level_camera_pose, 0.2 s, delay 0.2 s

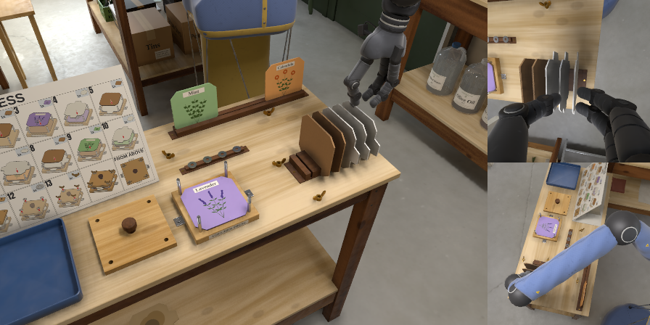R 293 583 820, -15 99 -7, 88 16 44, 26, tips 0 -25 176, 15 24 178, -15 24 178. Base. Camera 1626, 0 70 71, 100 0 0
R573646455485599493588516544026t500500500i500500500m500500500 B500500500

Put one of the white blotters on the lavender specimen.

R574651456485599493588516544016t500506500i500495500m500494500
